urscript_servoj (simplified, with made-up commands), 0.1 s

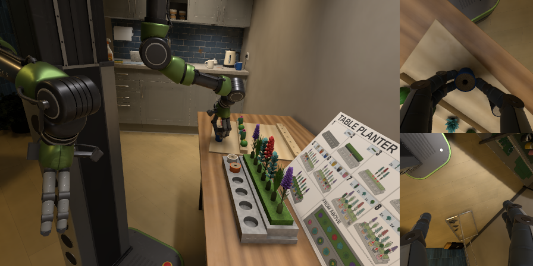R joints -2 -41 117 1 -107 34, 137 -266 119, 7 -35 -93, 89 -40 22, 126, tips 0 -75 146, 12 74 147, -12 74 147. L joints 43 -11 86 -38 -88 -68, 228 450 46, 0 0 -100, -85 52 0, 29, tips 0 23 144, 12 -24 147, -12 -23 146. Torso joints 828. Base. Camera 542 -451 453, -38 83 -40, 89 44 6
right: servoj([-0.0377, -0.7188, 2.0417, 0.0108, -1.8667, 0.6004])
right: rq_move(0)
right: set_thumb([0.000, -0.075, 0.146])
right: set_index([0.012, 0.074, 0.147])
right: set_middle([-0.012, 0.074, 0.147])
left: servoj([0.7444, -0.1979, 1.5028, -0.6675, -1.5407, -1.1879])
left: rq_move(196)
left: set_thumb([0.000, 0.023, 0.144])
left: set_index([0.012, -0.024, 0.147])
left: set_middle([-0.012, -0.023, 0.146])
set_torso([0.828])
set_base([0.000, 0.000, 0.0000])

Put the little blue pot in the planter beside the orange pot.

left: servoj([0.7446, -0.2094, 1.5522, -0.6672, -1.5703, -1.2113])
left: rq_move(226)
left: set_thumb([0.000, 0.009, 0.140])
left: set_index([0.012, -0.011, 0.143])
left: set_middle([-0.012, -0.012, 0.143])
set_base([0.000, 0.000, -0.0001])
